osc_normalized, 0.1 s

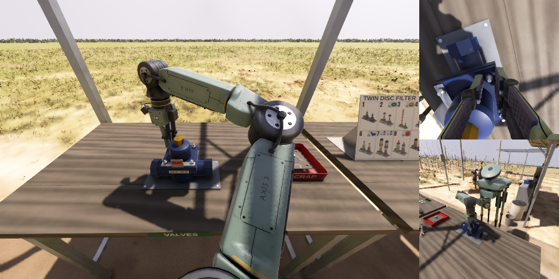R 688 151 140, -3 -3 -100, 95 -31 -2, 19. Base. Camera 244 -1 465, 81 -1 -58, -1 -100 0

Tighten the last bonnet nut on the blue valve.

[0.015, 0.011, 0.075, 0.008, -0.007, 0.000, 0.69, 0.000, 0.000, 0.000]
